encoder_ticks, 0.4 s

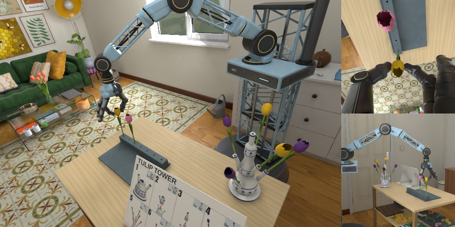R joints 20 55 3 69 -2 54 -21, 865 -262 242, 3 1 -100, 100 5 3, 29, tips 0 -28 175, 30 104 172, 0 24 177, -30 99 175. Torso joints 570. Base. Camera 998 709 776, -37 -76 -54, -86 50 -11
2278,2672,2085,2838,2029,2665,1815,29,0,-28,175,30,104,172,0,24,177,-30,99,175,570,0,0,2048

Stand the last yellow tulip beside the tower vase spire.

2277,2615,2088,2851,2033,2723,1817,14,0,-14,171,30,98,175,0,3,170,-30,94,177,571,0,0,2048
